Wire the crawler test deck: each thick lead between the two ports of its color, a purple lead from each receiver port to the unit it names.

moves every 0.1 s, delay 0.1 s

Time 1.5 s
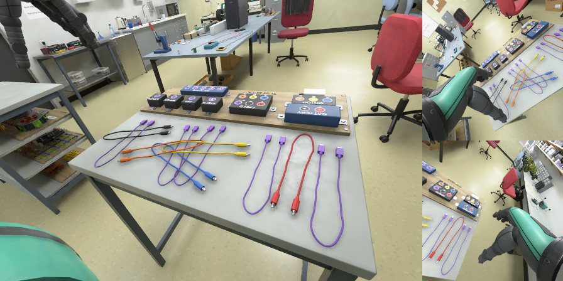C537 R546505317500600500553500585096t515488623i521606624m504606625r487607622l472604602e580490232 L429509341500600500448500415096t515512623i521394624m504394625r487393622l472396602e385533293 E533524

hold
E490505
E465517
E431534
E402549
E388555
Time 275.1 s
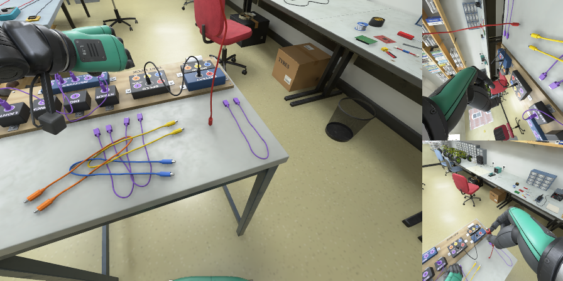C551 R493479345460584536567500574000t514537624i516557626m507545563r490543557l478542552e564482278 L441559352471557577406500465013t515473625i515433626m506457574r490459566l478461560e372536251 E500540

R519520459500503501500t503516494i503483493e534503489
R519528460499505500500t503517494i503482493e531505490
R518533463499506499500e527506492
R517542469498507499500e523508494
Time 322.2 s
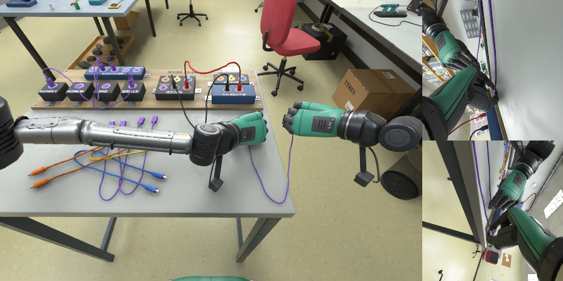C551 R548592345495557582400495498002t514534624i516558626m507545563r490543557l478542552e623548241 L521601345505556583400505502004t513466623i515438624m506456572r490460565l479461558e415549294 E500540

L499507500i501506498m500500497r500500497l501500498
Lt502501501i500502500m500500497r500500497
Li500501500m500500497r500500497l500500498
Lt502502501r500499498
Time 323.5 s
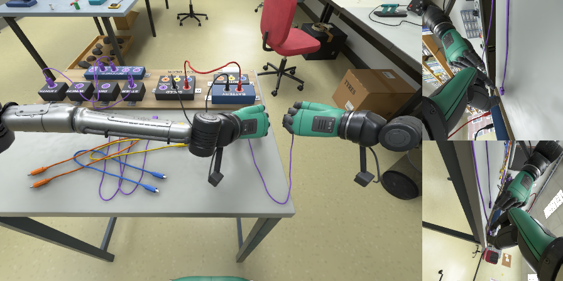C551 R548592345495557582400495498002t514534624i516558626m507545563r490543557l478542552e623548240 L520596345505558581400504502010t515471625i516435626m507457573r490460565l479461559e414543295 E500540

L500500499501500500500
L500500499502500499500
hold
hold
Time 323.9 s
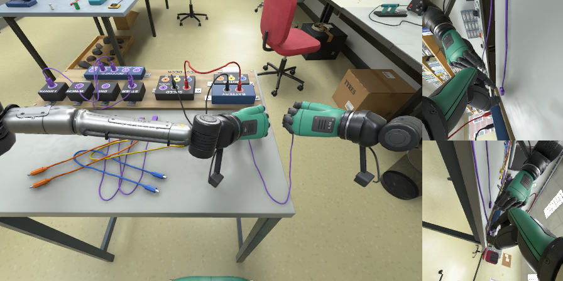C551 R548592345495557582400495498002t514534624i516558626m507545563r490543557l478542552e623548240 L521597345505557582400505502010t515471625i516435626m507456574r490460566l478461559e414544295 E500540

hold
L501503500500498500500
L501507500500496500500
L501510500
L501511500
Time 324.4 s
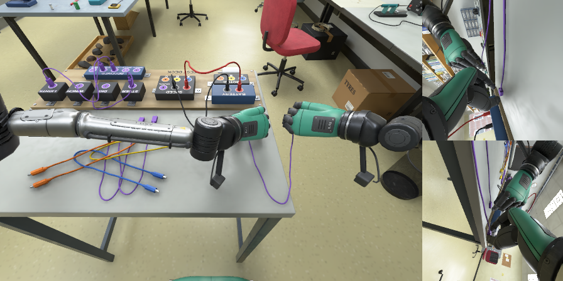C551 R548592345495557582400495498002t514534624i516558626m507545563r490543557l478542552e623548240 L521598345503557582400505500010t515471625i516435626m507456574r490460566l478461559e415546295 E500540

L500509500
L500508500
hold
hold
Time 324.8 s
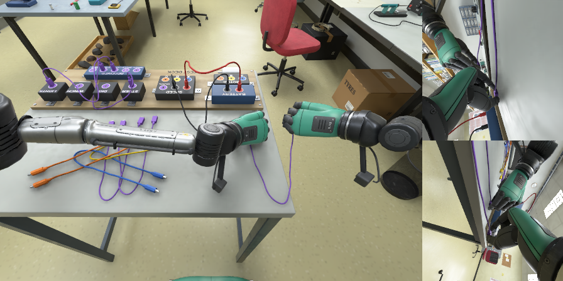C551 R548592345495557582400495498002t514534624i516558626m507545563r490543557l478542552e623548241 L521601345502556583400505499010t513471624i515435626m507456574r490460566l478461559e416549294 E500540

Rt501509498l501500500 Lt503500500
Lt504500500
hold
Lt503495500i501506500
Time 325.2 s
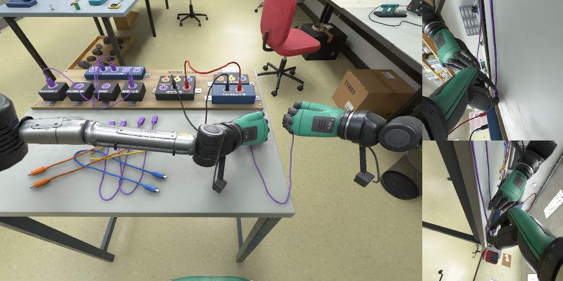C551 R548592345495557582400495498003t514534625i516558626m507545563r490543557l478542552e623548241 L521601345502556583400505499010t513471624i515435626m507456574r490460566l478461559e416549294 E500540

hold
Li501507500
Lt502494500i501508499
Li501509499
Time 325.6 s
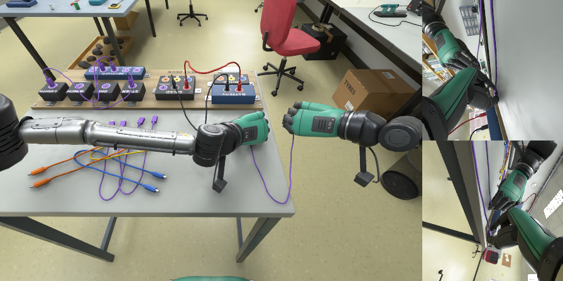C551 R548592345495557582400495498003t514534625i516558626m507545563r490543557l478542552e623548241 L521601345502556583400506499006t513468625i515437626m507456574r490460566l478461559e416549294 E500540

Lt502494500i501510499
Lt502498499i501507498
Lt502492497i502511496m500500499r500500499
Lt503485495i503517493m500500497r500500497l501500497
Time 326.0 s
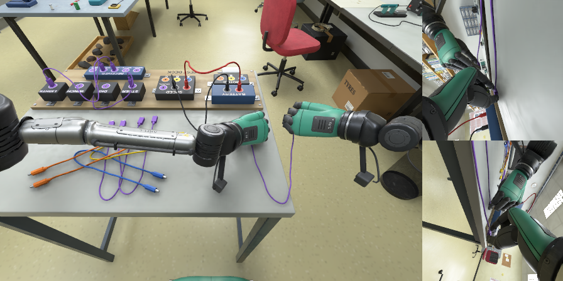C551 R548592345495557582400495498003t514534625i516558626m507545563r490543557l478542552e623548241 L521601345503556583400506499003t513466625i515440627m507456574r490460566l478461559e416549294 E500540

Lt503482494i504522492
Li504522492m500500497r500500497
Lm500500497r500500497l501499498
L498504500m500500497l501499498
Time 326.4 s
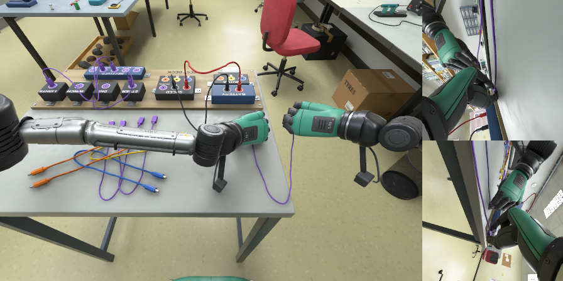C551 R548592345495557582400495498003t514534625i516558626m507545563r490543557l478542552e623548241 L521601345503556583400506499000t514463624i516440627m507456571r491460563l479461557e416549294 E500540

Lm500500497r500500497l500500498
Lm500500497r500500497l500500498
hold
Lm500500497r499499498l500499498
hold
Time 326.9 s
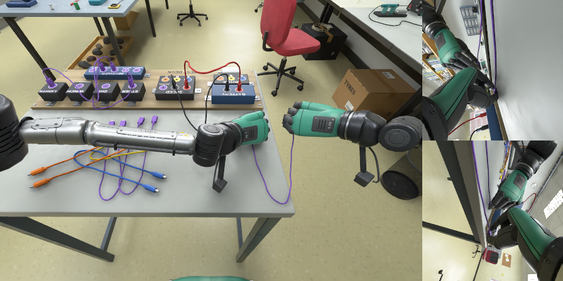C551 R548592345495557582400495498003t514534625i516558626m507545563r490543557l478542552e623548241 L521601345503556583400506499000t514463624i516440627m507456565r490460558l479460553e416549294 E500540

Lm500500497l500499498
R500499500 L498503500m500499498r500499499
R500494497498500500500 L499495496497500501500
R500487492494500500500 L500485492494500501500
R499476487487500500500 L501473488488500501500t502487496i502519493r500499499l500499500
R500469483479500500500 L500464485482499500500t502491497i501513495m500500499e499454504
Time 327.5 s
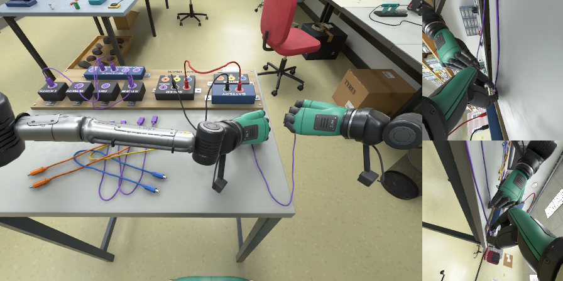C551 R548590343495560580400495498003t514534625i516558626m507545563r490543557l478542552e623545240 L521599343502559581400505499001t514464624i517441627m507455563r490459557l478459551e415546294 E500540

R500463480474501500500t502511497 L500458481476500500500t502492498i501512496r500498499
R500462479471501500500i502489496 L500454479472500500500t502489496i502513495e500447498
R500459479469503501500t502513496i502487496r500500499 L500449478469498499500t502485495i502514495e499462496
R500458479467505503500t502515495i502485495l500500499 L500446477467496498500t503483494i503516494e499475496
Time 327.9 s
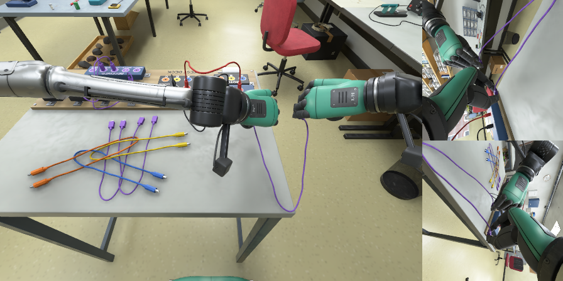C551 R548578335496582557400495500002t514534625i516558626m507545563r490543557l478542552e623543242 L521584336502580560400505497003t514466625i516442626m507455562r490457556l478458551e415527295 E500540

R499455481468508505500t503517494i503484494m500500499 L498443478467493495500t503482494i503517494e498483496
R496454483469512507500t502518494i503481493 L495442481468490493500t503481493i503518493e495485495
R493452488472517509500t503519493i504480492 L490441487470485491500e491486493
R490451493476521510500r500501500 L485441493473481490500
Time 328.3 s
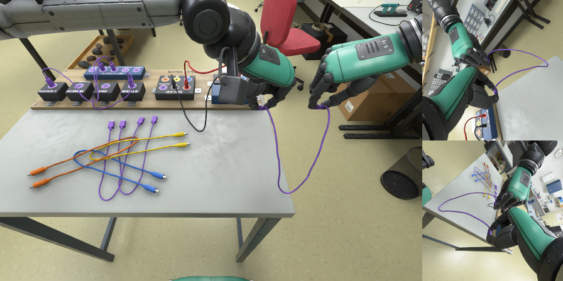C551 R548561326494598519401492513002t514535624i516558626m507545563r490543556l478542551e619547254 L521562326505598522401508485002t514465624i516442626m507455562r490457556l478458551e413519293 E500540

R485451497480524511500t503517494i503481493 L477444500478476489500t503482494
R480454500484527511500t504512497i498487495 L469450503482473489500
R470461502487529511500t505508498i496490496 L458460506486471490500t503483494e464490474
R461470502489530510500t506509498 L449472507488470490500t502488497i502513496e457494468
